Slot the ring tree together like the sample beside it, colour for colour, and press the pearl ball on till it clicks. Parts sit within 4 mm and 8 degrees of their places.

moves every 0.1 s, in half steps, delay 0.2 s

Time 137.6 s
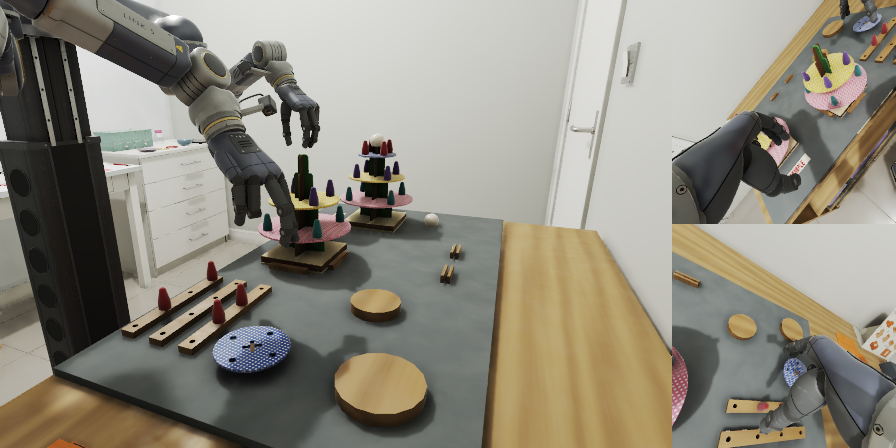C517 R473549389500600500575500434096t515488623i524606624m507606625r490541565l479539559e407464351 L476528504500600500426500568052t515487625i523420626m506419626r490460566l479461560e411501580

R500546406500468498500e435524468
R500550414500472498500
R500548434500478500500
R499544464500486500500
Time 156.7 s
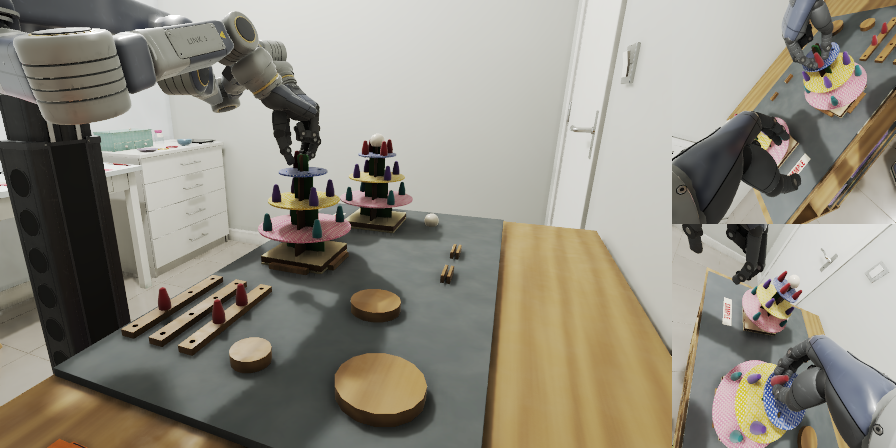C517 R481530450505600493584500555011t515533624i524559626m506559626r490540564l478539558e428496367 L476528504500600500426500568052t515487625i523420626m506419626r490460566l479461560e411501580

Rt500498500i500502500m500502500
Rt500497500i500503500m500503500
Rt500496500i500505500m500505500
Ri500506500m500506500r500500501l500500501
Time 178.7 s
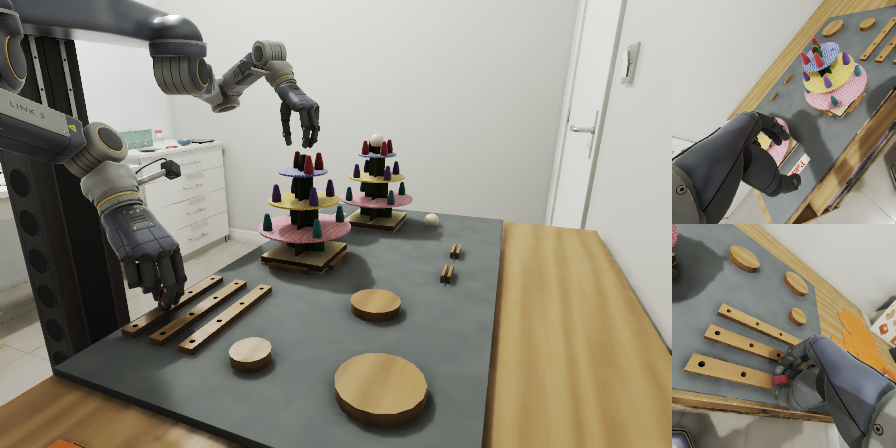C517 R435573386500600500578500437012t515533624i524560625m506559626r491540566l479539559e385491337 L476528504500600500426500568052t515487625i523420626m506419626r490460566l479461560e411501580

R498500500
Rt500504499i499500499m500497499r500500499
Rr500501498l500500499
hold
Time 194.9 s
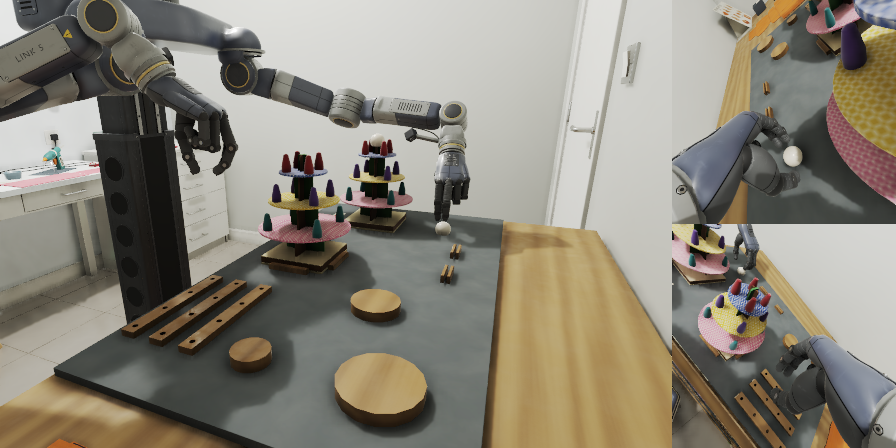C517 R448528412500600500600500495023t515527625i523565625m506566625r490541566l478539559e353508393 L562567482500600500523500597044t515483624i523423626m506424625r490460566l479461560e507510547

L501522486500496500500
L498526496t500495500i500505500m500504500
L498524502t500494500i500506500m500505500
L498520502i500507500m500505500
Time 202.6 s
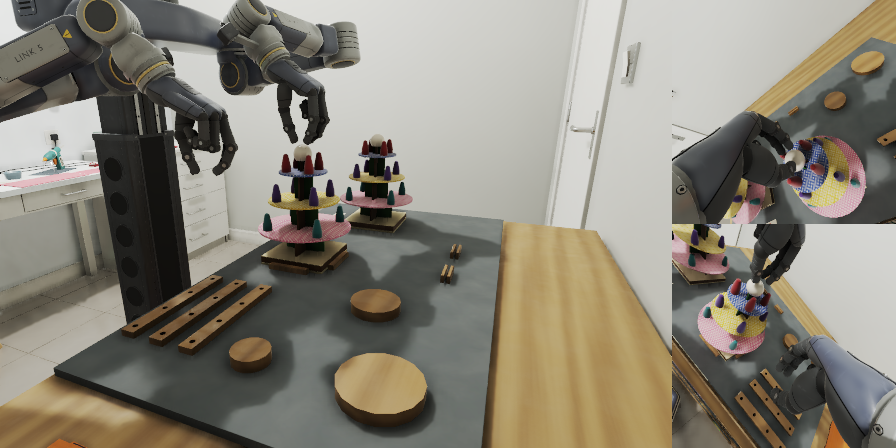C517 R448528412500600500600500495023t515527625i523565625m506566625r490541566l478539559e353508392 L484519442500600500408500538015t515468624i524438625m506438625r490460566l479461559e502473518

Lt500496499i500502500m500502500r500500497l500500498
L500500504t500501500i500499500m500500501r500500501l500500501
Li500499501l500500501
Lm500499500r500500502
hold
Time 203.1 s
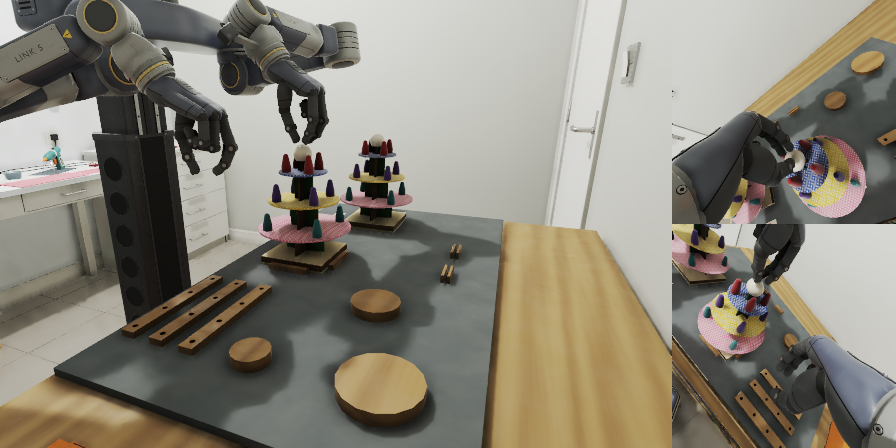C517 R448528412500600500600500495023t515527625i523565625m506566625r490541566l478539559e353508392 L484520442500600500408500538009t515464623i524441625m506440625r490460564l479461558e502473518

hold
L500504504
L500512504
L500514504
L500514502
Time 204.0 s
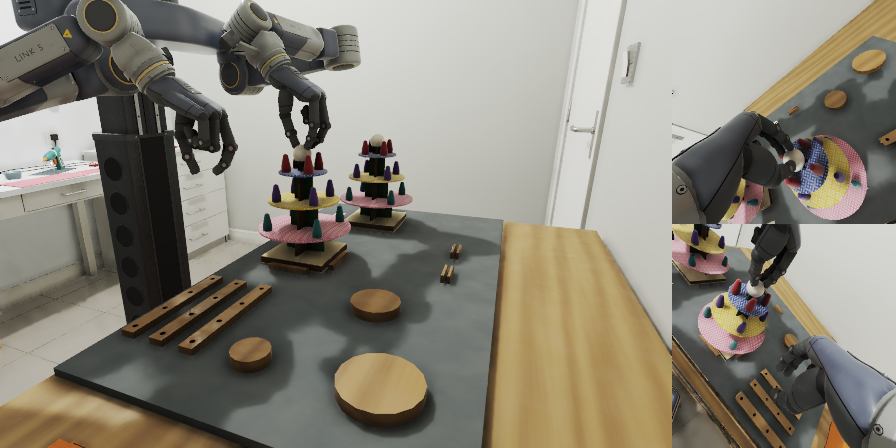C517 R448528412500600500600500495023t515527625i523565625m506566625r490541566l478539559e353508392 L484522442501600499407501538014t515468624i524440626m506438625r490460566l478461560e503474518

L500536504i499504499r500500497l501499498
L498532504m500504500
L498520504l500499498e500500500
L498506504
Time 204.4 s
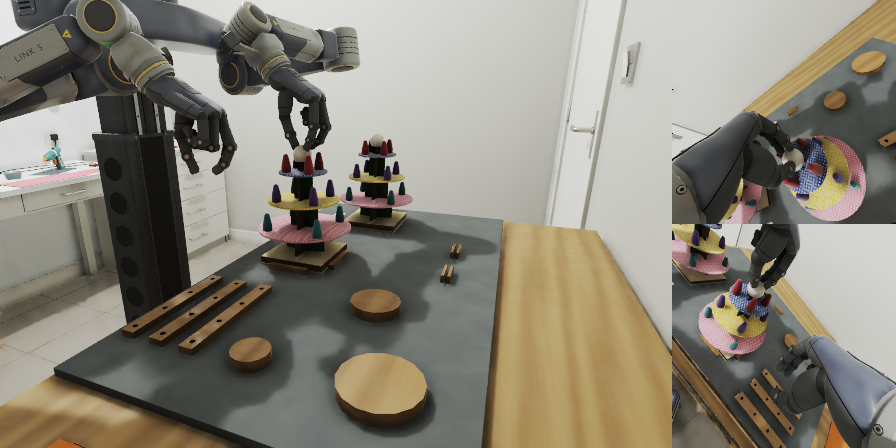C517 R448528412500600500600500495023t515527625i523565625m506566625r490541566l478539559e353508392 L484523442501600498407502538014t515468624i524441625m506437624r490460565l479461559e503475518

L498492504r500499499l500500499
L498482504
L498482504t501495499i500503499
Lt500503501i501496501m500499501r500500502l500500502
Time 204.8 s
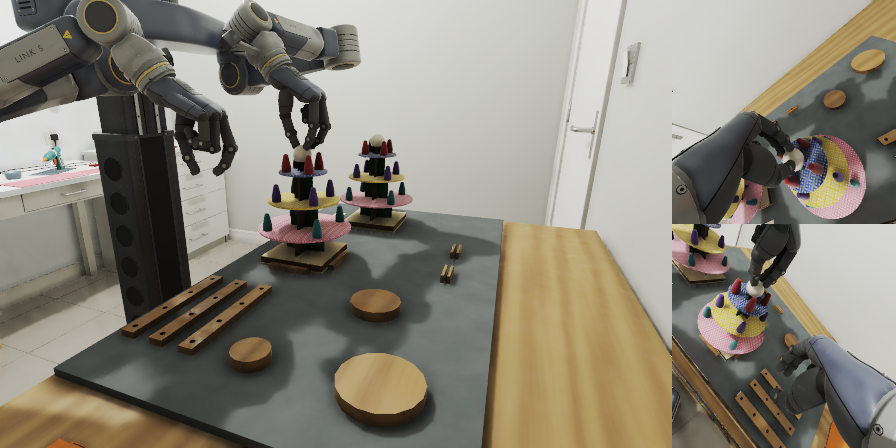C517 R448528412500600500600500495023t515527625i523565625m506566625r490541566l478539559e353508392 L484522442500600500407500538011t515466624i523442625m506438625r490460563l479460557e503474518

hold
Lr500500502
Lt500506500i500495500m500496500r500500502l500500501
Lt500513500i500487500m500488500
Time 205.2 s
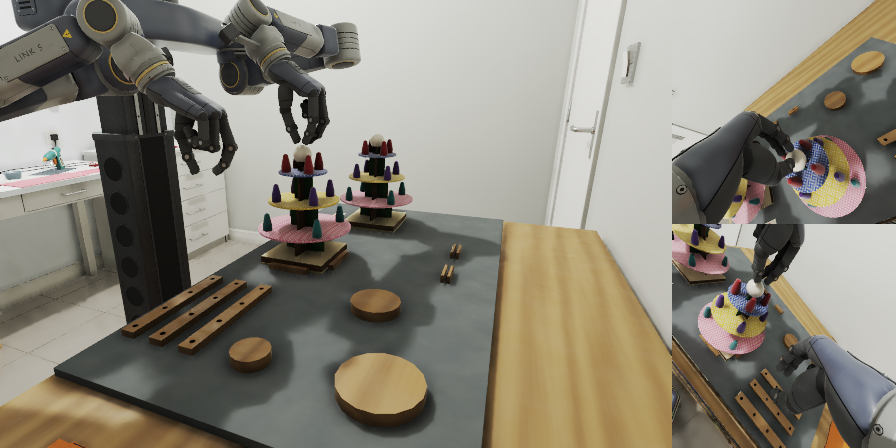C517 R448528412500600500600500495023t515527625i523565625m506566625r490541566l478539559e353508392 L484520442500600500407500538009t515465624i524441625m506440625r490459564l478460558e502473518

Lt500513500m500488500r500501501l500501501
Li500492500
hold
Ll501500500
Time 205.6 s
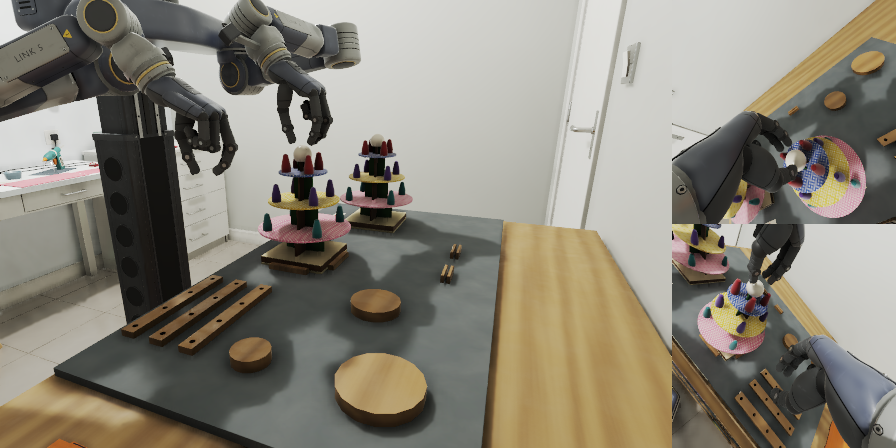C517 R448528412500600500600500495023t515527625i523565625m506566625r490541566l478539559e353508392 L484520442500600500407500538032t515476624i524430626m506430625r490459566l478460559e502473518

L498500504
L498510504
L498520504t500496500i500505500m500504500
L498524504t500495500i500506500m500505500
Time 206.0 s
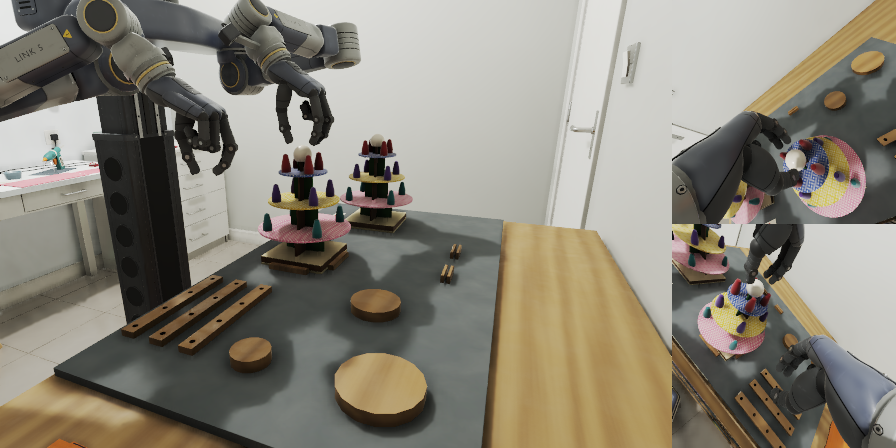C517 R448528412500600500600500495023t515527625i523565625m506566625r490541566l478539559e353508392 L484520442500600500407500538038t515480624i524427626m506427625r490460566l479461560e502473518

L498522504i500506500m500505500
Lt500496500i500506500m500505500
Lt500497500i500501500m500505500
L498502504t500498500i499502500m500501500
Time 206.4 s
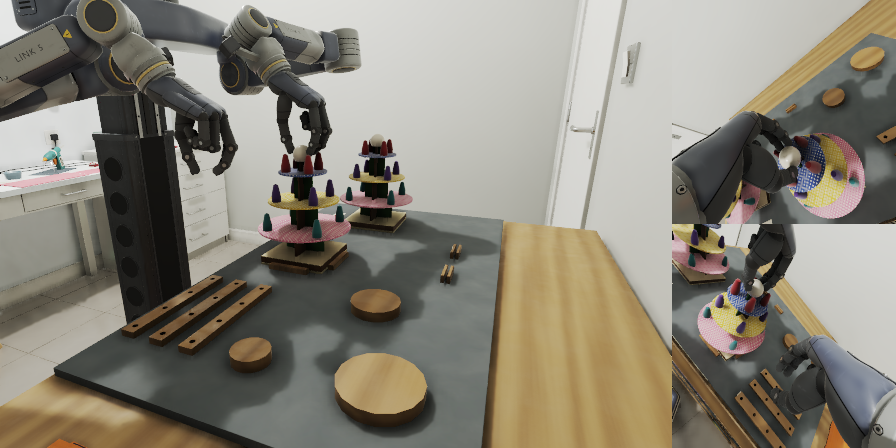C517 R448528412500600500600500495023t515527625i523565625m506566625r490541566l478539559e353508392 L484525442500600500407500538028t515476624i524433626m506432625r490460566l479461560e503476518

Lt500496499i499502499m500500499r500500498l500500498
Lr500500497
Lt500497499r500500497l500500497
L500498502r500500497
L500496502
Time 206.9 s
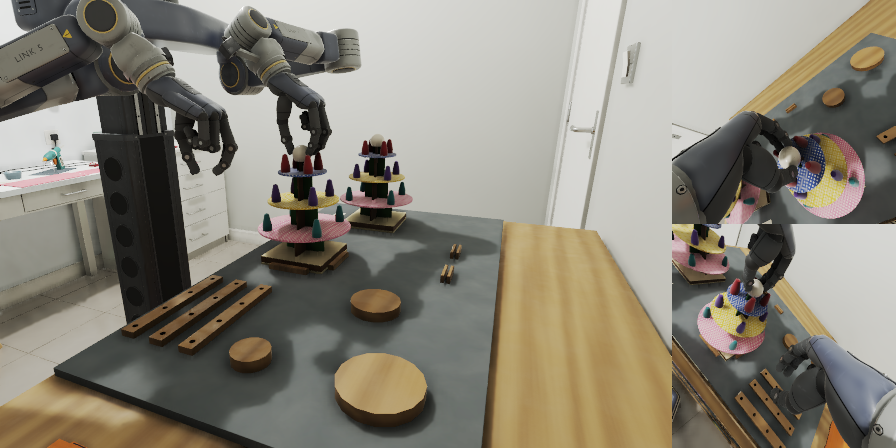C517 R448528412500600500600500495023t515527625i523565625m506566625r490541566l478539559e353508392 L484525442500600500407500538027t515475624i524433626m506432625r490460564l479461558e503476518

L500494502r500499498l500499499
hold
L498494504
Lm500502500
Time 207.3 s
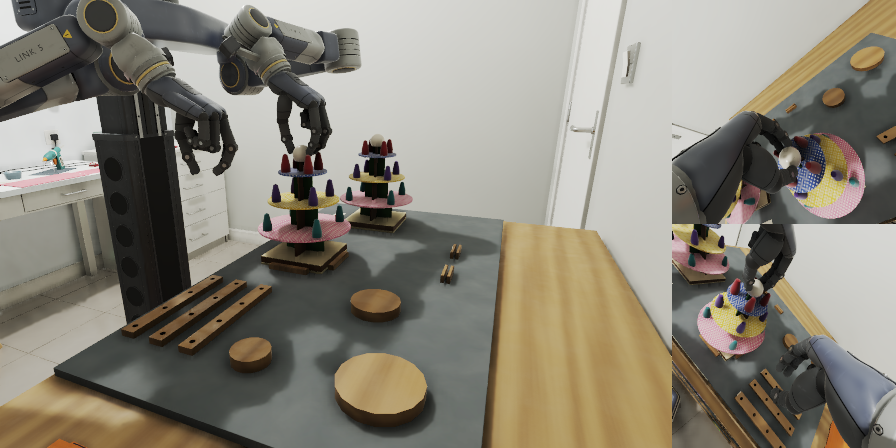C517 R448528412500600500600500495023t515527625i523565625m506566625r490541566l478539559e353508392 L484524442500600500407500538027t515475624i524434625m506432625r490460561l479460556e503476518

hold
Li500503500
Lt500497500
L500500502e498492500
L500502502
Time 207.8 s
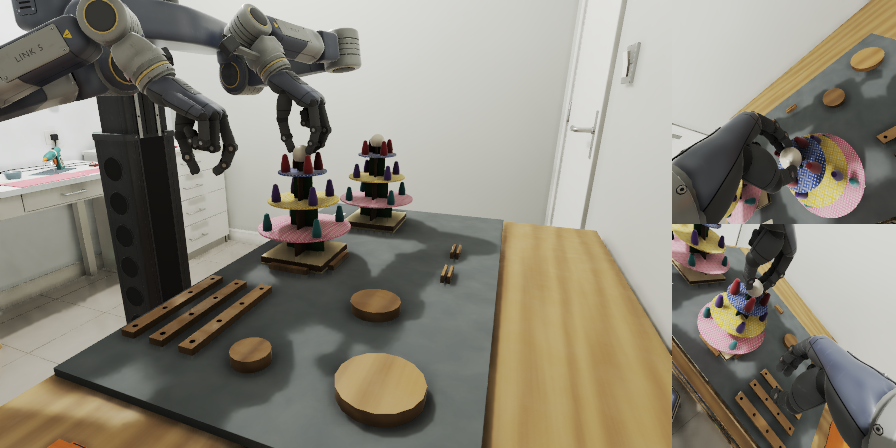C517 R448528412500600500600500495023t515527625i523565625m506566625r490541566l478539559e353508392 L484524442500600500407500538026t515475624i524434625m506433625r490459561l478460555e503476518

Lt500499500i500501500m500501500
Lt500501500i500499500m500499500
Lt500502500i500497500m500497500
Lt500504500i500496500m500496500
Lt500504500i500496500m500496500
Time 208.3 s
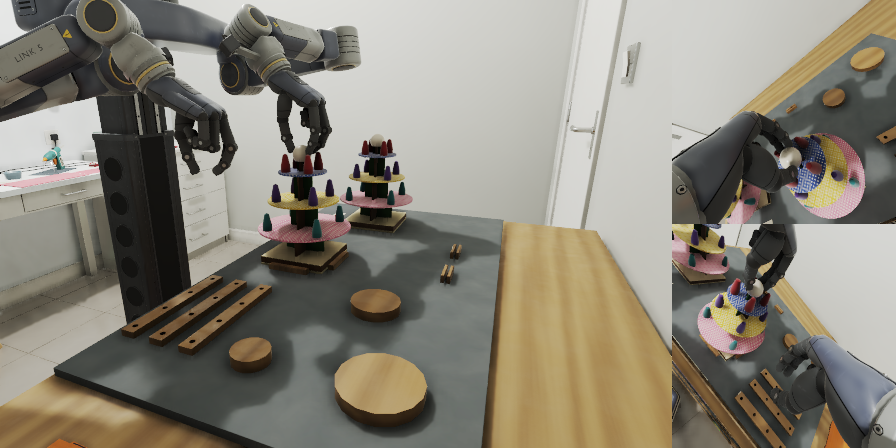C517 R448528412500600500600500495023t515527625i523565625m506566625r490541566l478539559e353508392 L484524442500600500407500538026t515475624i524434626m506433625r490459561l478460555e503475518

Lt500502500i500494500m500496500r500500502l500500501
Ll500501502
Li500498499r500500502l500501503
Lt500501500r500500502
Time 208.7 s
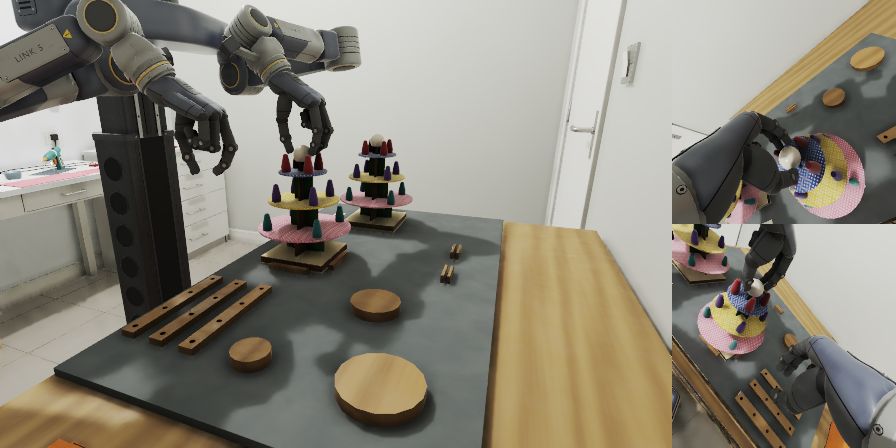C517 R448528412500600500600500495023t515527625i523565625m506566625r490541566l478539559e353508392 L484524442500600500407500538036t515479624i524428626m506427625r490459562l478460556e503475518

L498496504r500500502
L498480504r500500502l501500501
L499462506
L503454516500504500500
L505456533500508500500r500500501
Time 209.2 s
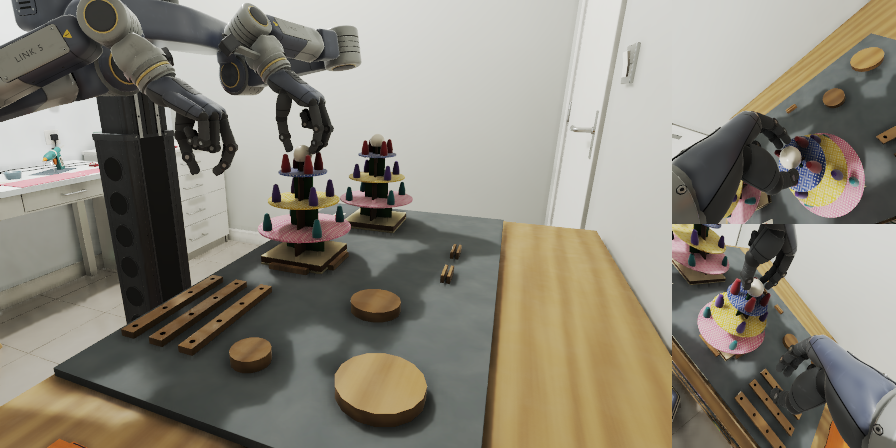C517 R448528412500600500600500495023t515527625i523565625m506566625r490541566l478539559e353508392 L484524442500600500407500538038t515480624i524427625m506427625r490459564l478461559e503474518

L513464559500512500500e519484562
L517474584500516500500e526492591
L520482596500520500500e525500609
L519488598500522500500
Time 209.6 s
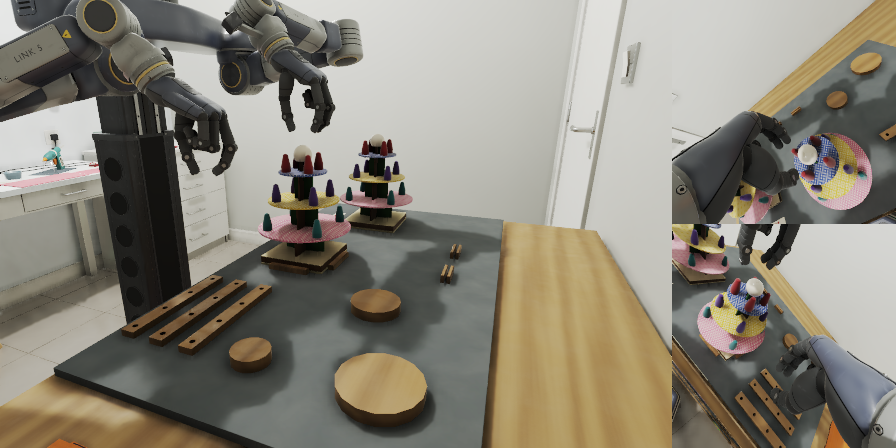C517 R448528412500600500600500495023t515527625i523565625m506566625r490541566l478539559e353508392 L485514449500600500410500543038t515480624i524427625m506427625r490459566l479461559e505470526

L519492598500522500500
L519494598500520500500
L520494596502518500500e489532624
L518492592502518500500e478534616
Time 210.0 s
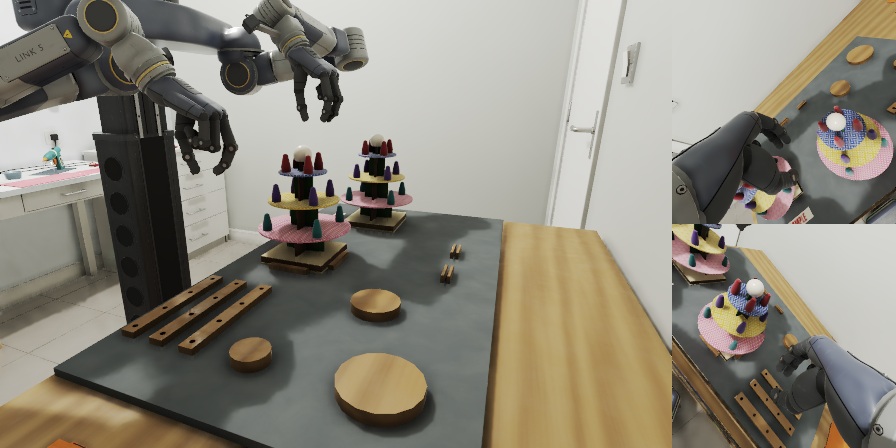C517 R448528412500600500600500495023t515527625i523565625m506566625r490541566l478539559e353508392 L489511467500600499416501555038t515480624i524427625m506427625r490459566l479461559e509473551

L513494575500514500500e474534592
L509496553500508500500
L506498527
hold
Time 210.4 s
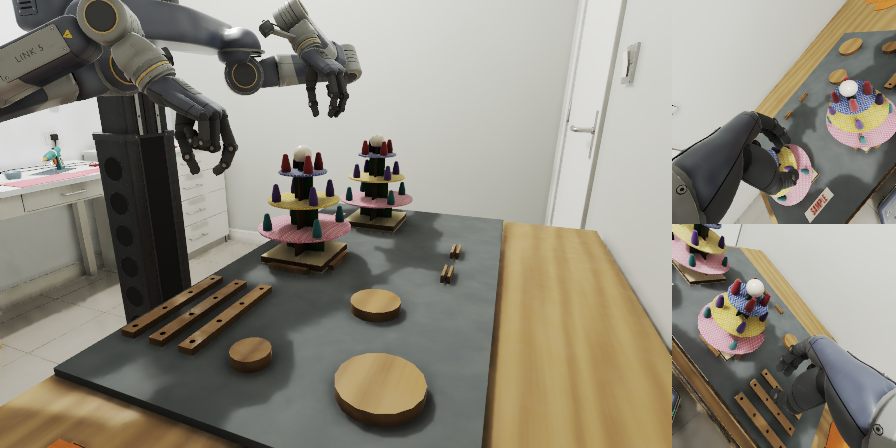C517 R448528412500600500600500495023t515527625i523565625m506566625r490541566l478539559e353508392 L493510489500600499426501567038t515480624i524427625m506427625r490459566l479461559e505481576

hold
hold
hold
hold
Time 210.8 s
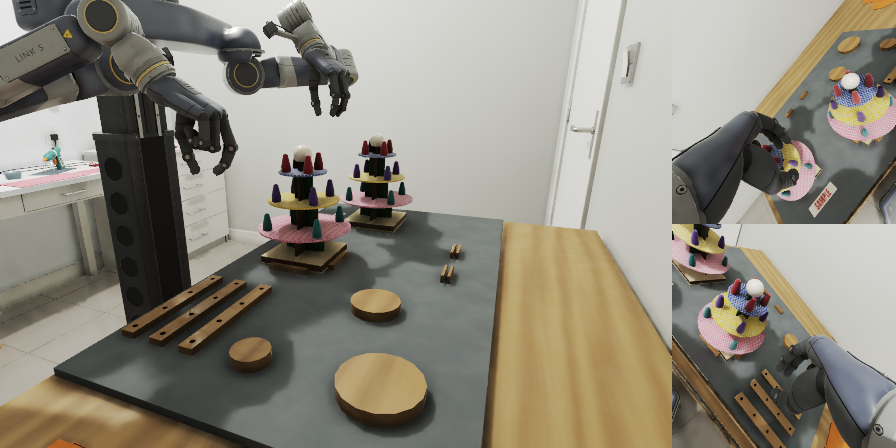C517 R448528412500600500600500495023t515527625i523565625m506566625r490541566l478539559e353508392 L494509492500600500426500568038t515480624i524427625m506427625r490459566l479461559e503482580

hold
hold
hold
hold
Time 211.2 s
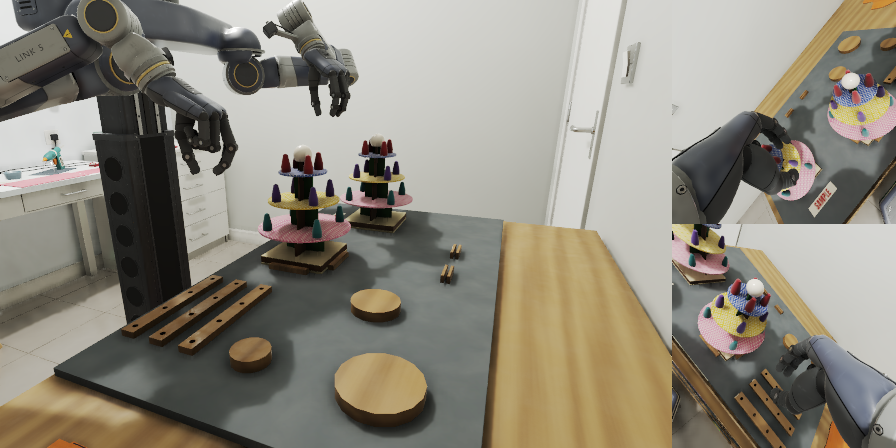C517 R448528412500600500600500495023t515527625i523565625m506566625r490541566l478539559e353508392 L494509492500600500426500568038t515480624i524427625m506427625r490459566l479461559e503482580

hold
hold
hold
hold
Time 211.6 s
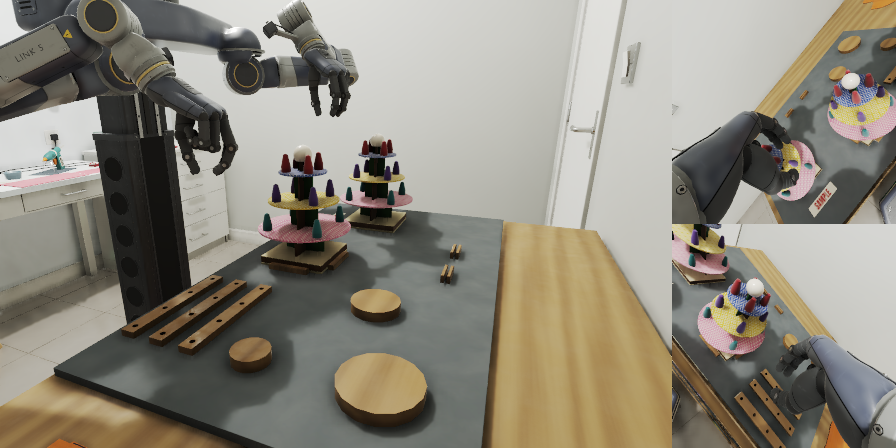C517 R448528412500600500600500495023t515527625i523565625m506566625r490541566l478539559e353508392 L494509492500600500426500568038t515480624i524427625m506427625r490459566l479461559e503482580

done
